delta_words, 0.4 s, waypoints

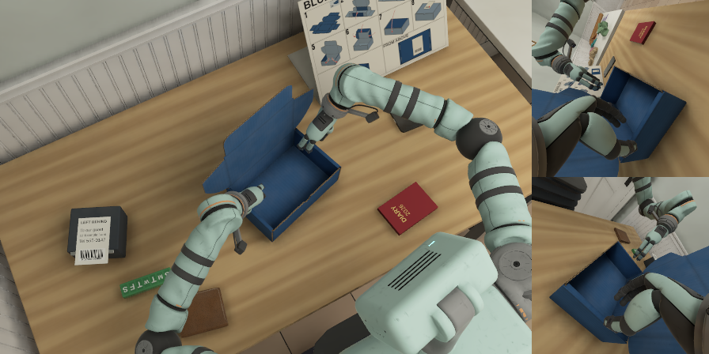R 99 1205 626, -4 99 10, -77 3 -64, 29, tips 13 19 104, 18 60 105, 3 62 105. L -64 1210 469, -20 96 21, -75 -1 -67, 33, tips 12 -18 104, 18 -62 105, 4 -65 105. Base. Camera 1323, -2 91 41, 100 2 0

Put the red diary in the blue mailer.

R right 5 up 19 near 10 tipaway 1 ccw 2 tipleft 1 open 12t500493500i500506500m500504500 L right 7 up 17 near 7 tipnear 5 tipright 5 open 7t501505500i500496500m500499500 B500500500
